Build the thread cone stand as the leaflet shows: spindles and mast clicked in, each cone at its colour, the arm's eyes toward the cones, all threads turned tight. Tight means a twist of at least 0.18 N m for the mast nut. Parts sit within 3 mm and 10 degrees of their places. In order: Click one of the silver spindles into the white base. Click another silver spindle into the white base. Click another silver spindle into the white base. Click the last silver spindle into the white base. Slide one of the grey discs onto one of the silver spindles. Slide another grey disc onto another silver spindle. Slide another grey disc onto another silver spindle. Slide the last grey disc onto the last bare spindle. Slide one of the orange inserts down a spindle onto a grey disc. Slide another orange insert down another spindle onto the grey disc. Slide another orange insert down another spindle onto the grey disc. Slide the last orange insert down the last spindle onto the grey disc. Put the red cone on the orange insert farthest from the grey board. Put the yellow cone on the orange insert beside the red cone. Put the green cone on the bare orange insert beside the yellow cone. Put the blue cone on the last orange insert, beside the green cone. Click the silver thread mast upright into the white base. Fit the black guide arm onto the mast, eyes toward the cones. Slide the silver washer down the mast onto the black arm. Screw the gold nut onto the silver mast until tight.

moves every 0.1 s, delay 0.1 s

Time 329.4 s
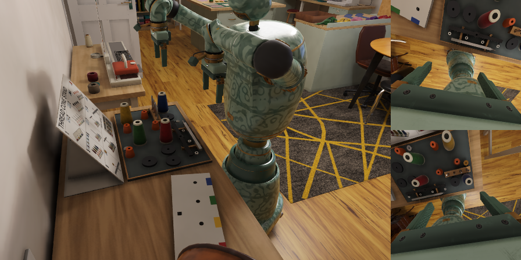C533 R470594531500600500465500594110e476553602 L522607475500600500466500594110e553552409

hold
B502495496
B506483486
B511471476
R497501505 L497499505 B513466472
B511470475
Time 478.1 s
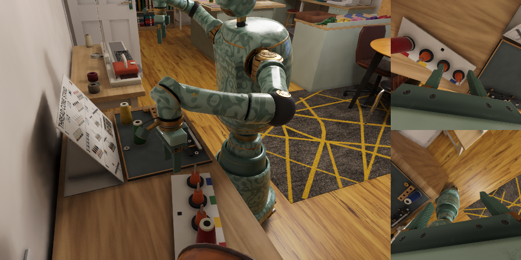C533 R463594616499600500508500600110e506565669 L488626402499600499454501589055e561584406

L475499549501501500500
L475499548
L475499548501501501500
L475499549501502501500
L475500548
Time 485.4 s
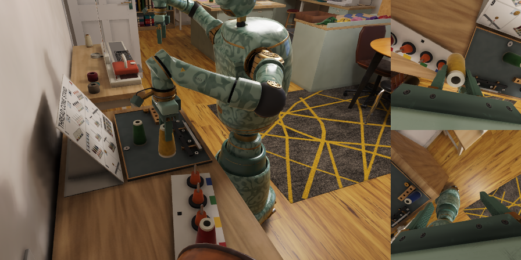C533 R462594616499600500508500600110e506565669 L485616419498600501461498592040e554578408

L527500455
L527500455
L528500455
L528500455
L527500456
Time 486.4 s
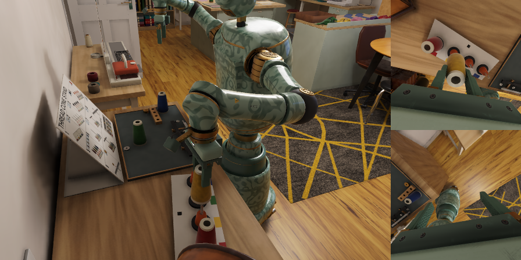C533 R463594616499600500508500600110e506565669 L510619376498600501461499592040e575582406

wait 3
L500499500
hold
hold
L500508501
L500517500
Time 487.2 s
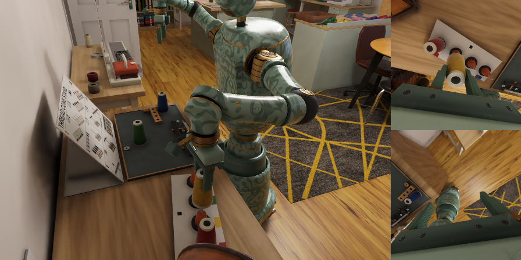C533 R462594616499600500508500600110e506565669 L510620375498600500461499592040e575582406

L500522500
L500523500
L501523500
L501523500
L501521501
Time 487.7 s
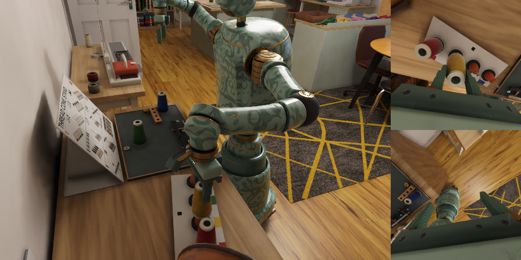C533 R462594616499600500508500600110e506565669 L510631375498600500461499592040e576585406

L500518501
L500514500
L501509500
L501504500
hold
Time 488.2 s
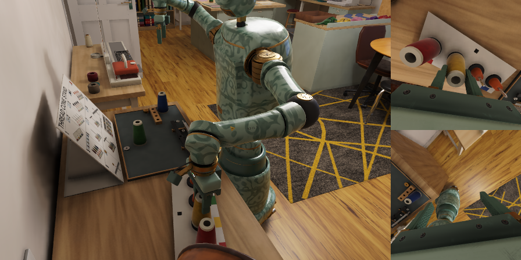C533 R462594616499600500508500600110e506565669 L510641375498600500461499592040e577586406

hold
hold
L500500500500500500512
hold
hold
hold
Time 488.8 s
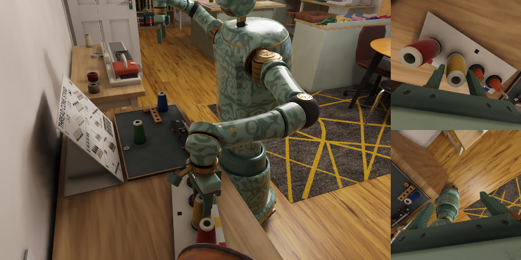C533 R463594616499600500508500600110e506565669 L510642375498600500461499592052e577586406

L500493501
L500482501
L498470504
L494464511
L487469523
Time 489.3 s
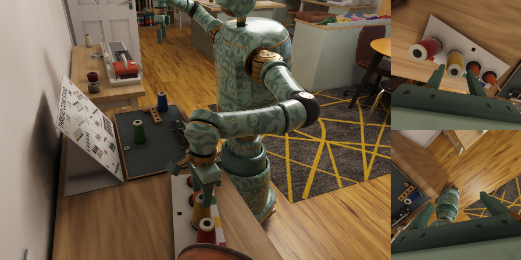C533 R463594616499600500508500600110e506565669 L510635376497600500461499592052e577585406

L479483535
L473495543
L472498546
L473498546501500500503
L473499546
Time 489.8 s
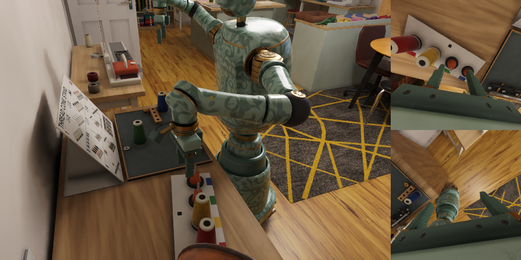C533 R462594616499600500508500600110e506565669 L497626397498600500461499592052e571584406

L473499545
L472498546
L473498545e468494505
L473499545500500500500
L473500545
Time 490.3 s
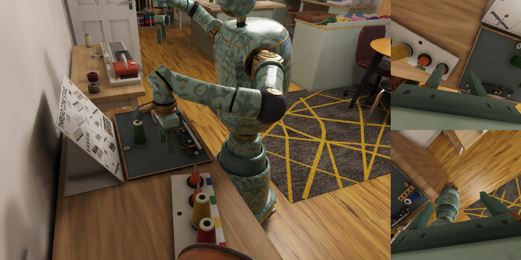C533 R462594616499600500508500600110e506565668 L483625422498600500461499592055e555583407

L473502546
L473502545
L473503545
L473503545
L473502545
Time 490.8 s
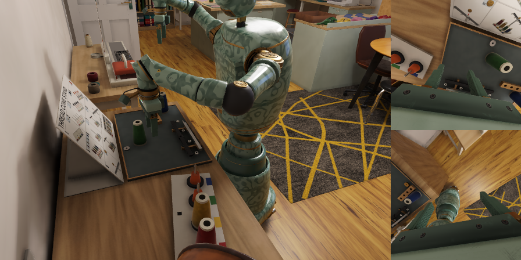C533 R462594616499600500508500600110e506565668 L469626445499600500461499592055e535581415

L473502545
L474503544
L475504542
L478506537
L483509528
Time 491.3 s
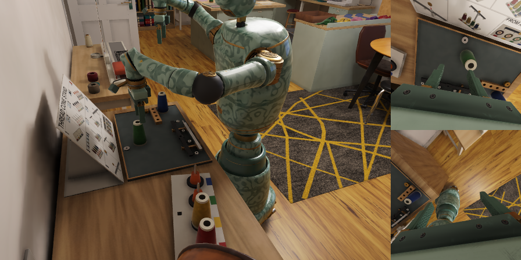C533 R462594616499600500508500600110e506565668 L455628470499600500461499592055e515580429

L488510519
L493508510
L498504504
hold
hold
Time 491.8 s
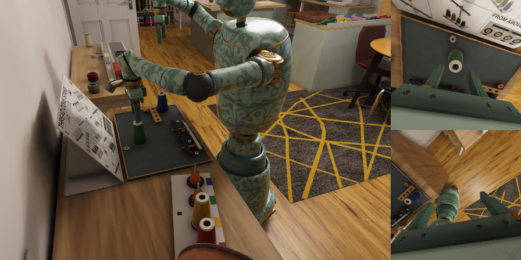C533 R462594616499600500508500600110e506565668 L449633479499600501461499592055e509582437

hold
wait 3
L501509499
L501520499
L501525499
L501524500e501519500
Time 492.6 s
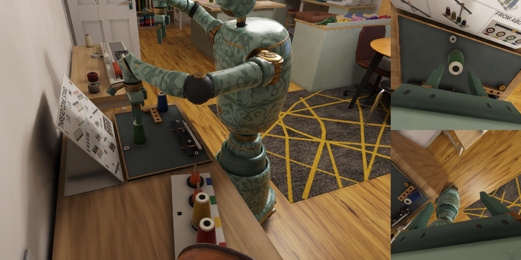C533 R463594616499600500508500600110e506565669 L449635479499600501461499592055e509585436

L501520500
L501515500
L501508500
hold
hold
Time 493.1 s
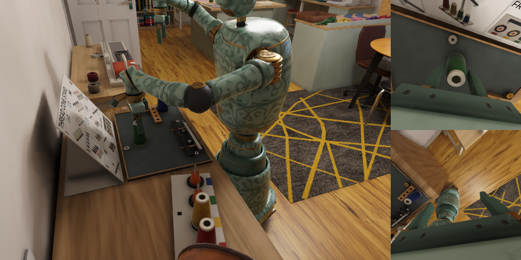C533 R462594616499600500508500600110e506565669 L449646479499600501461499592055e509592436

L500499500500500500460
L500499500500500500460
L500500500500500500460
hold
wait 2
L503489497
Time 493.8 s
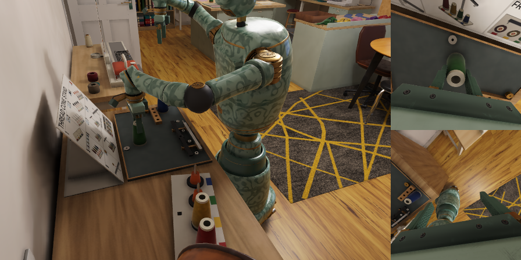C533 R463594616499600500508500600110e506565669 L449647479499600501461499592040e509592437

L507478492
L515474480
L523476469
L527479462
L529482460
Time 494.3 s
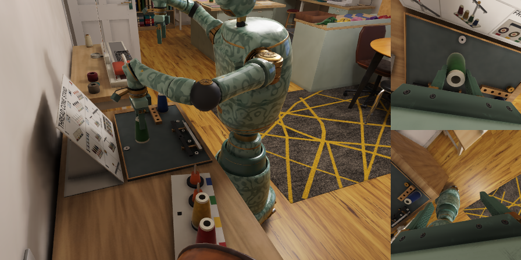C533 R462594616499600500508500600110e506565669 L455637471498600501461499592040e516586429

L531482459
L531483460
L530483459
L530483459
L530484459
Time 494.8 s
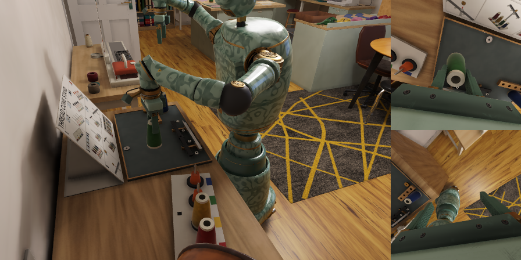C533 R462594616499600500508500600110e506565669 L469629451498600501461498592040e536581414

L531485458500500499500
L531487458
L531489457
L531490457
L531491458
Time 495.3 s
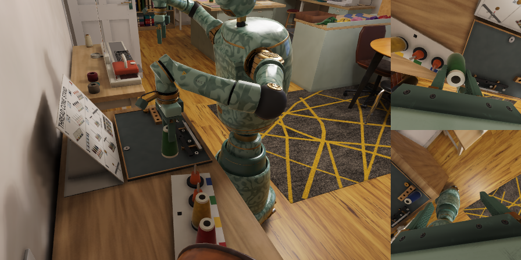C533 R462594616499600500508500600110e506565669 L487620426498600501461498592040e557580407

L531492458
L531493458
L528497462
L524501468
L517506476
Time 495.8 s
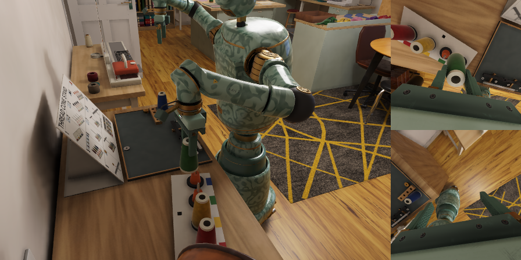C533 R463594616499600500508500600110e506565669 L503617403498600501461498592040e574581406

L511509485
L506506493
hold
hold
hold
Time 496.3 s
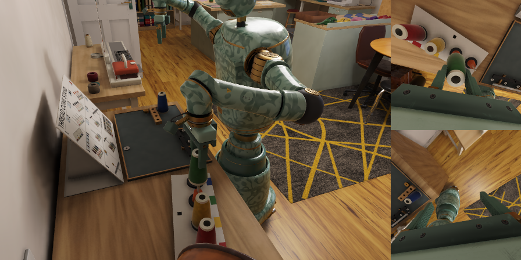C533 R463594616499600500508500600110e506565669 L508620396498600501461499592040e579582406

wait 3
L501508501
L502517502
L502523501
L501524500
L500524500
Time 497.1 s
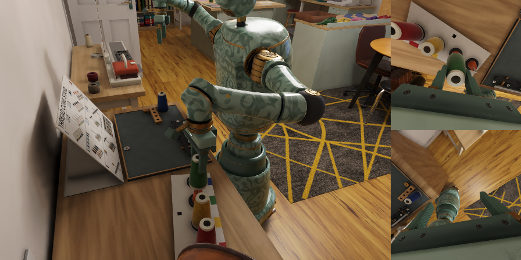C533 R462594616499600500508500600110e506565669 L508625396499600501461499592040e580583406

L500524500
L501522500
L501519500
L501514500
L500510500
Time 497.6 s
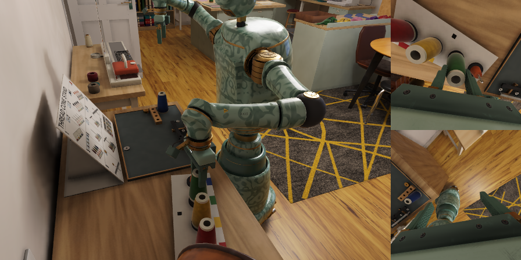C533 R462594616499600500508500600110e506565669 L508638396499600501461499592040e581585406

L500505501
hold
hold
hold
L501500500500500500512
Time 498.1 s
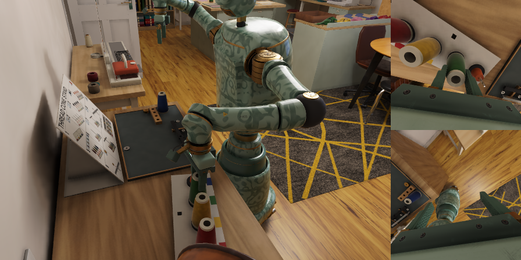C533 R463594616499600500508500600110e506565669 L508642396498600500461499592040e581585406

hold
L500500500
hold
L500493500
L501482500
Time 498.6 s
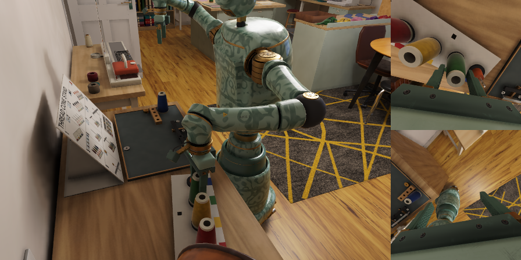C533 R463594616499600500508500600110e506565669 L508642396498600500461499592052e581585406

L499471505
L496464513
L493469526500501499500
L488483540
L485495549501501500503
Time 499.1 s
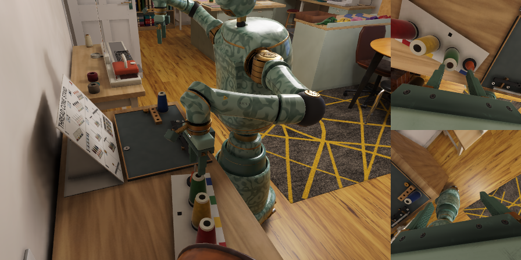C533 R463594616499600500508500600110e506565669 L507629400498600500461499592052e579584406

L485498552501501500500
L486498552
L486498552500502500500e473495500
L485499552
L485498552501501500500
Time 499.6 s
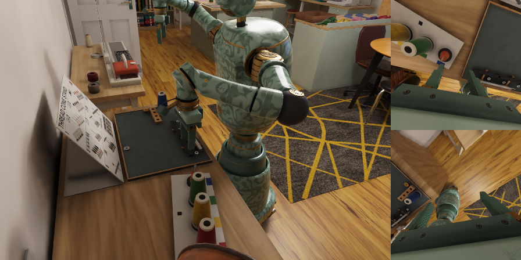C533 R463594616499600500508500600110e506565669 L499626430499600500463500593055e568583406

L486498552501501500500
L486498552501502500500
L485498552
L485498552501501500500
L485499551501502500503
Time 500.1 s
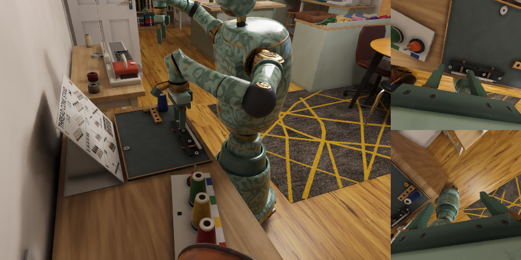C533 R463594616499600500508500600110e506565669 L492625458500600500465500594055e546579410

L485500551
L486501551501501501500
L486502552501502501500
L485502552
L484502551501501500500
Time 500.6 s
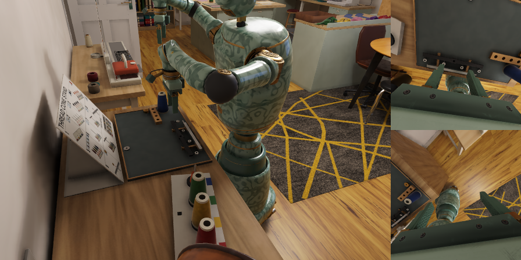C533 R462594616499600500508500600110e506565669 L485625483500600500468500595055e522575424

L485502551501501500500e465501538
L486502551501502501500
L485503552
L485502552501501501500
L485502551501501501500
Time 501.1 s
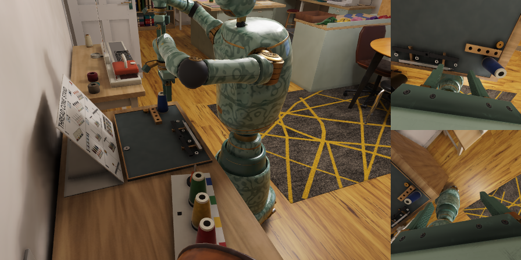C533 R462594616499600500508500600110e506565668 L477627514500600500470500596058e503574446

L485502551501501501500e481504549
L486504548501501501500e485508546
L487506542e489508542
L490508533501501501500
L493510522
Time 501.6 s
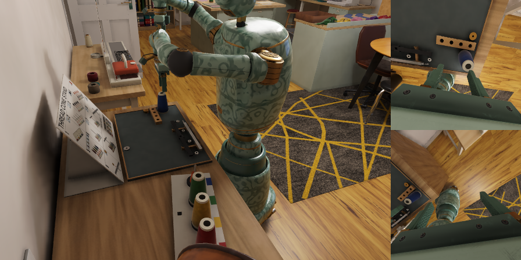C533 R462594616499600500508500600110e506565668 L470629538500600501472500596058e494575472

L496509512
L498504505
hold
L500499500500500500500
hold
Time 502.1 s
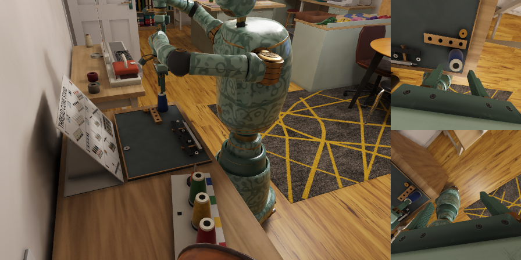C533 R462594616499600500508500600110e506565668 L467632547500600501473499596058e493578478

hold
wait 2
L500510499
L499521499
L499526500
L500525500
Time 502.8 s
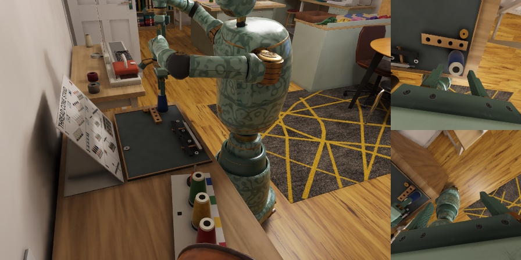C533 R463594616499600500508500600110e506565669 L467637547500600501473499596058e493581478

L501521500
L501516499500499501500
L501509500
hold
hold
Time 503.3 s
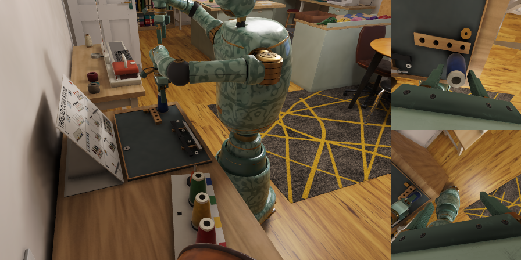C533 R462594616499600500508500600110e506565669 L467647547499600501472499596058e493587479

L500499500500500500460
L500499499500500500460
L500499499500501500460
L501499500
L501499500500500500500
